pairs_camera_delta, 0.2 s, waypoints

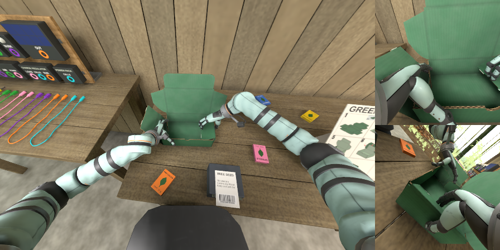R 111 15 631, -7 60 80, -100 -8 -3, 51, tips 13 15 104, 17 77 105, 4 79 104. L -75 37 605, 62 28 73, 32 76 -56, 81, tips 13 31 89, 18 -109 90, 3 -112 90. Base. Head 0 44. Camera 558, 0 -61 -79

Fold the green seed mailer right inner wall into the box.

R: position x=+9 y=+9 z=+12 rotation rx=-0.3 ry=-3.2 rz=+2.4 grip=-16 thumb thumb_x=+0 thumb_y=+0 thumb_z=+0 index index_x=+0 index_y=-11 index_z=+1 middle middle_x=+0 middle_y=-10 middle_z=+1 | L: position x=+2 y=+3 z=+4 rotation rx=-1.2 ry=+0.6 rz=-0.3 thumb thumb_x=+0 thumb_y=+0 thumb_z=+0 index index_x=-23 index_y=-6 index_z=-11 middle middle_x=+14 middle_y=+27 middle_z=+8 | base forward=+0 left=+0 turn_left=+0.0
